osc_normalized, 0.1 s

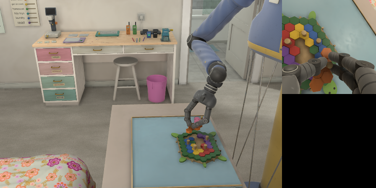R 458 -127 102, 48 3 -88, 52 -81 26, 3, tips 0 -15 176, 15 7 176, -15 13 178. Camera 1095 912 833, -31 -85 -43, -94 35 -1

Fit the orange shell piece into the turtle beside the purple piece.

[-0.001, 0.026, 0.002, 0.003, -0.010, 0.059, 1.00, 0.000, 0.000, 0.000, 0.000, 0.000, 0.000, 0.000, 0.000, 0.000]
